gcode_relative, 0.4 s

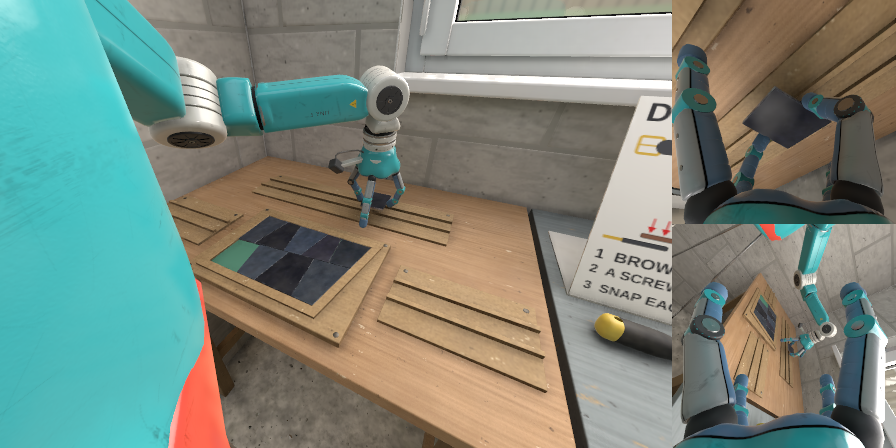R 336 -91 206, -35 93 -7, 89 36 27, 126, tips 0 -73 123, 72 0 123, 0 72 123, -72 0 123. L 484 413 45, 14 10 -99, -52 85 1, 51, tips 0 32 123, 86 0 116, 0 -32 123, -87 0 116. Base. Head 54 34. Camera 129 71 312, 49 67 -57, 81 -59 0

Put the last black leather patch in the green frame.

T2 G91 G1 X-90.1 Y13.5 Z17.5 A1.5 B3.6 C-25.6 S36.0
T2 M100 (index) -3.1 0.0 2.1
T2 M100 (ring) 1.4 0.0 0.5
